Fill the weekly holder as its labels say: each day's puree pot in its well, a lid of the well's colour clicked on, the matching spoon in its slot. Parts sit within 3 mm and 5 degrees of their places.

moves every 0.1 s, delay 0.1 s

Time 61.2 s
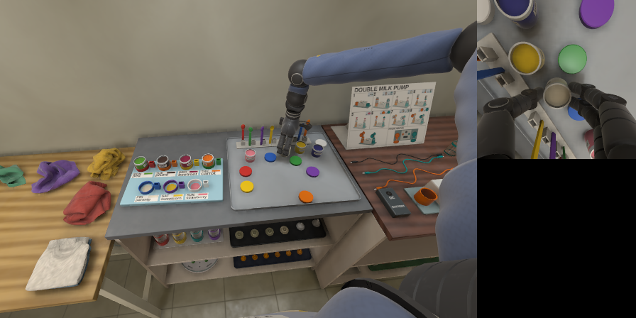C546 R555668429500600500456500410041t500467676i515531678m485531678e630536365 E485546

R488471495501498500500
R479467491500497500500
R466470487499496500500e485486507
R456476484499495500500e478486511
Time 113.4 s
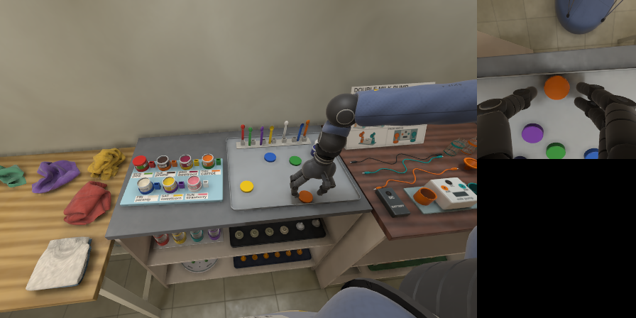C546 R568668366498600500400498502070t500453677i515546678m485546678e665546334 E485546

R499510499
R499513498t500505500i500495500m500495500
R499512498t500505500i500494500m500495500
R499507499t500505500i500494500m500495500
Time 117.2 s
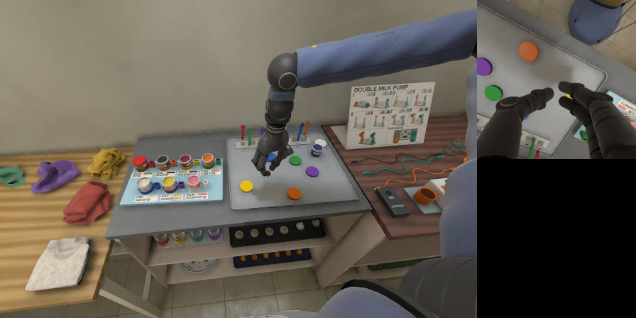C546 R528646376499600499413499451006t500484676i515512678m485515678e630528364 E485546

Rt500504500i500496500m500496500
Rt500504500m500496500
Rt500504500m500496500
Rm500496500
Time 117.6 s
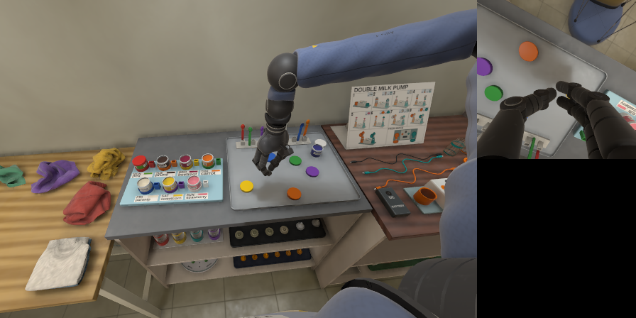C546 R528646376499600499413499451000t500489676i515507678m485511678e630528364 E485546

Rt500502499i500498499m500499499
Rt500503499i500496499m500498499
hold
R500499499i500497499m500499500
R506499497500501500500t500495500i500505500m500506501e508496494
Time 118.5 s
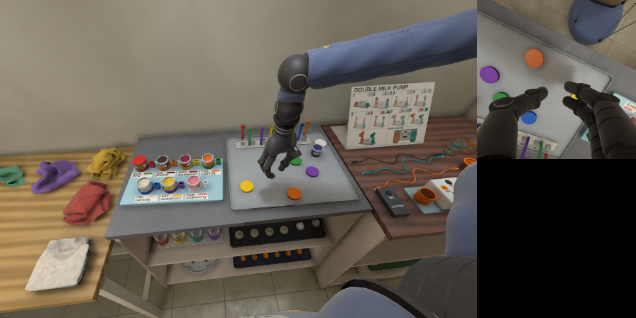C546 R536646375499600499410499456041t500466678i515530679m485529679e635524360 E485546

R541506489500508500500i500511499
R537516490500508500500
R529527492500508500500
R517532495500507500500
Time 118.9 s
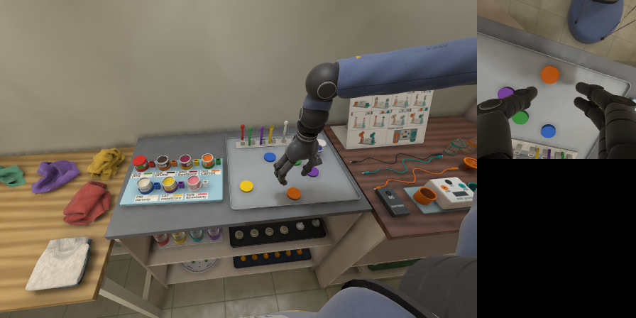C546 R552651371498600499406498467069t500453677i515545678m485545678e651530348 E485546

R509530497500506500500
R504526498500504500500
R502520498501503500500
R501514498501502500500
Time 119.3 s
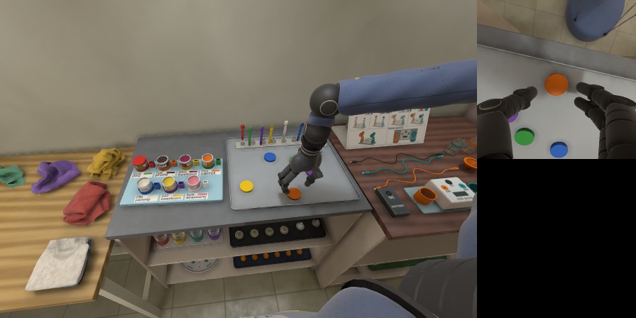C546 R556664370498600499403497474070t500453677i515545678m485546678e655539345 E485546

R500509498
R499504499
R499500499
hold
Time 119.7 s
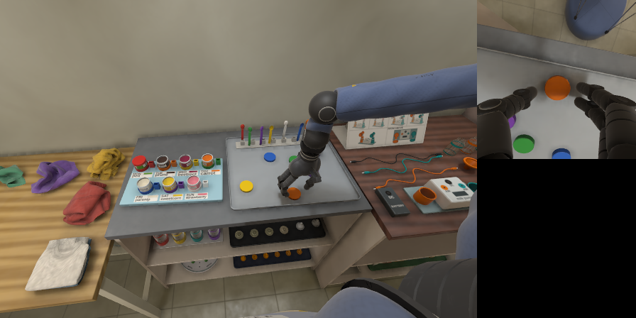C546 R557668370498600499403497476070t500453677i515545678m485546678e655541346 E485546

hold
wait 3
R498504498t500505500i500495500m500495500
R498510498
R498512498t500505500i500495500m500495500
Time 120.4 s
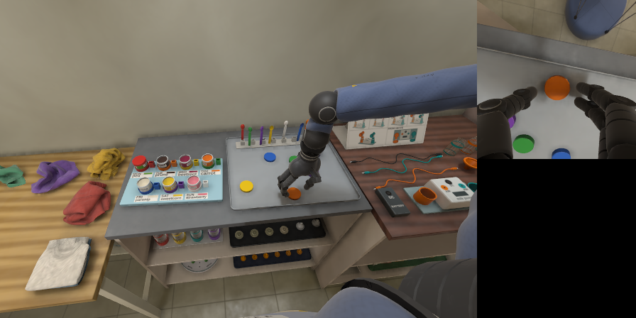C546 R557669370497600500403497476069t500454677i515545678m485545678e654542346 E485546

R499510499t500505500i500495500m500495500
R499506499t500505500i500495500m500495500
R499503498t500505500i500495500m500495500
Rt500505500i500495500m500495500
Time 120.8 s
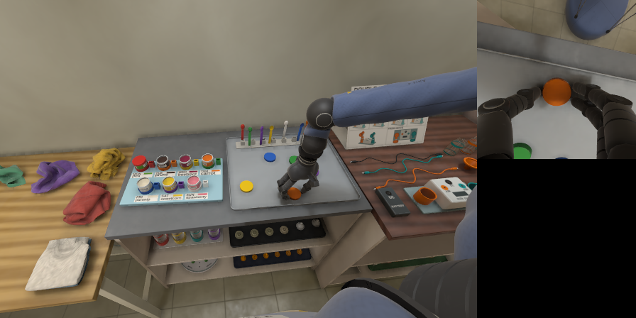C546 R556674370498600499403498476056t500460677i515538678m485539678e653544347 E485546

Rt500505500i500495500m500495500
Rt500506500i500495500m500495500
Ri500495500m500495500
Rt500501500i500495500m500495500
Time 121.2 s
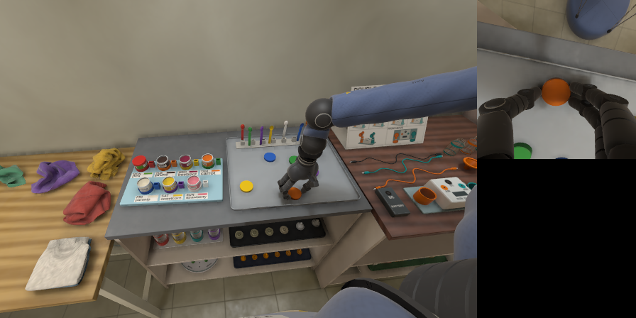C546 R556674370498600500403498475050t500461677i515533678m485533678e653544348 E485546

Rt500503499i500499500m500499500
Rt500506498i500498499m500499499
Rt500506499i500499499
Rt500507499i500498499m500498499
hold
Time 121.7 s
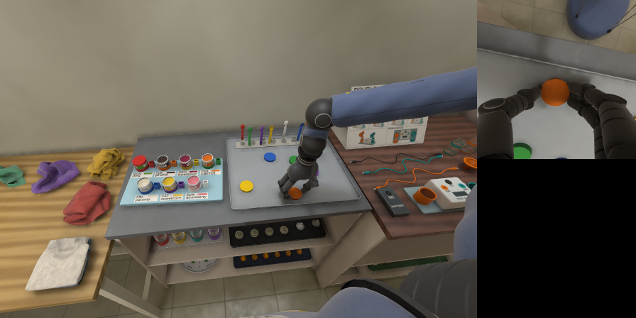C546 R556674370498600500403498475048t500460676i515531678m485532678e653544348 E485546

hold
R499498499
R499495499
R499487498500499500500
R497478498500498500500
R492468500500494500500i500497500m500497500e500486498
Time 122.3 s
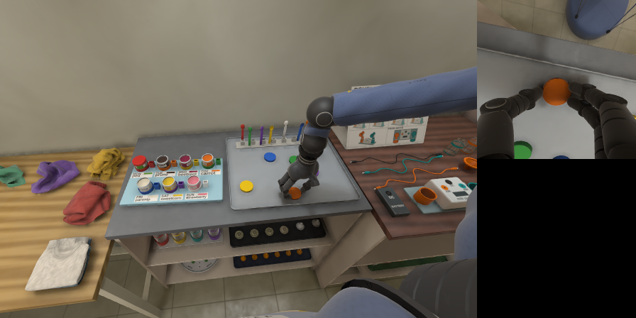C546 R556671370498600500403498475043t500465676i515531678m485531677e654543347 E485546

R486461503500490500500t500502500e496481502
R474460506500488500500t500502501m500499501e484478512
R463464508500486500500t500503501i500496501m500497501
R456472510499486499500t500504501m500496501
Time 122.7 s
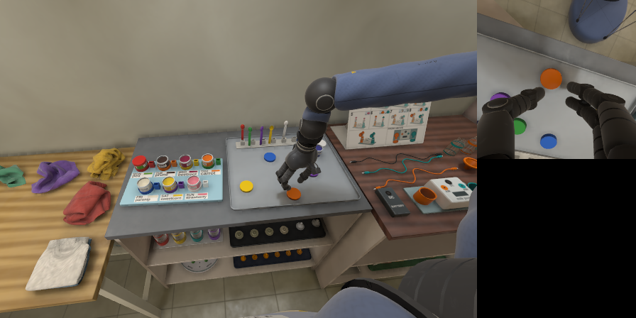C546 R550657372497600500407498463038t500468676i515528678m485528678e650535349 E485546

R470485506499492499500t500505500i500496500m500495500
R489495502500497500500t500505500i500494500m500494500
Rt500505500i500494500m500494500
R502498498t500505500i500495500m500495500
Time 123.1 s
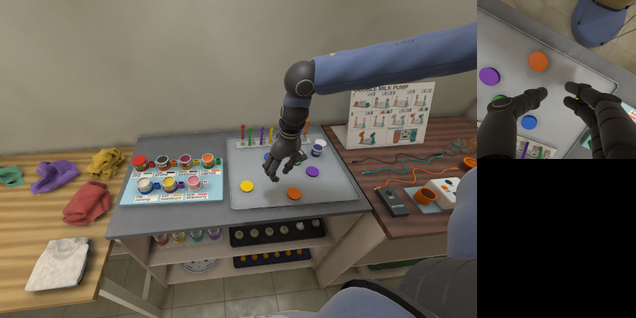C546 R539649374499600499413498451028t500473677i515523678m485523678e641529357 E485546

Rt500505500i500494500m500494500
Rt500505500i500494500m500494500
Rt500505500i500494500m500494500
Rt500505500i500494500m500494500
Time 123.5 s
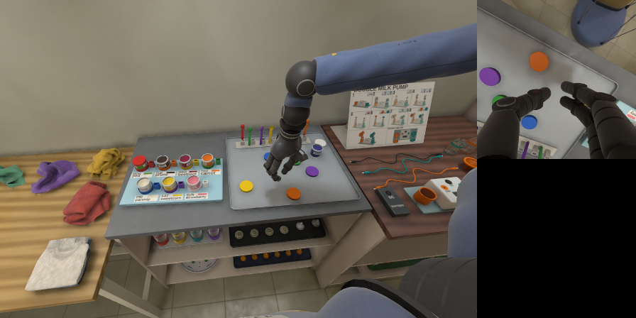C546 R539649374498600499413498451015t500479677i515516678m485517678e640530357 E485546

Rt500505500i500494500m500494500
Rt500505500i500494500m500494500
Rt500505500m500495500
Rt500505500
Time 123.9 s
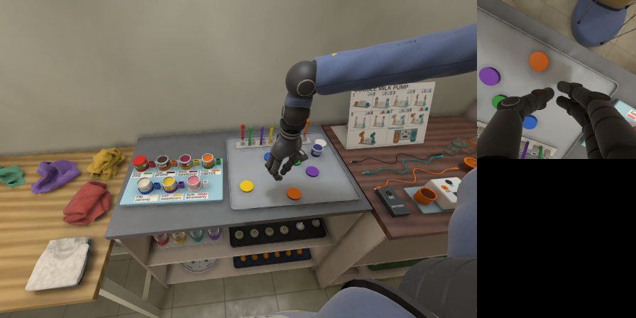C546 R539649374498600499413498451002t500485677i515509679m485510679e640530357 E485546

Rt500505500
Rt500502499i500497499m500497499
Rt500503498m500497498
Rt500502499m500498499
